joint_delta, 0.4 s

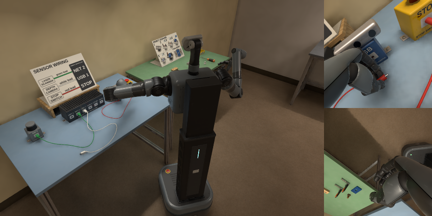R joints 15 39 33 102 71 -113 144, 541 -451 220, 67 69 -27, -27 -11 -96, 26, tips 17 25 124, 25 68 125, 6 68 125, -13 41 66. L joints 10 84 -40 108 36 -52 86, 532 463 22, -1 -8 -100, -80 -60 5, 6, tips 17 -34 123, 24 -58 124, 6 -57 125, -13 -40 64. Torso joints 680. Base. Camera -1068 467 1091, 78 -19 -60, -23 -97 0

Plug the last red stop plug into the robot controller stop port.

R500500499500500500500499t500500501i500500500m500500500r500500500 L511559522541562486493494t502482494i499509496m500510496r500500496 B500500500
